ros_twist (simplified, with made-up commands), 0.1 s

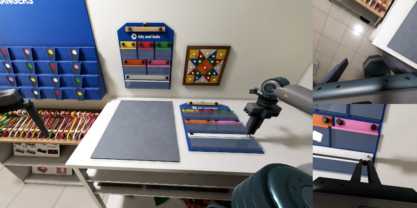R 232 -726 862, 0 1 -100, -61 -79 -1, 18. L 608 155 1018, 0 0 -100, 0 -100 0, 128. Base. Head -35 33. Camera 126 -53 1343, 69 -48 -55, -57 -82 0

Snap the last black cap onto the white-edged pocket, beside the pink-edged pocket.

right_twist: {linear: {x: -0.006, y: -0.015, z: -0.015}, angular: {x: 0.00, y: 0.00, z: 0.00}}
right_gripper: {position: 0.000}
left_twist: {linear: {x: 0.000, y: 0.000, z: 0.000}, angular: {x: 0.00, y: 0.00, z: 0.00}}
left_gripper: {position: 0.128}
cmd_vel: {linear: {x: 0.000, y: 0.000}, angular: {z: 0.00}}
head: {pan: 0.00, tilt: 0.00}
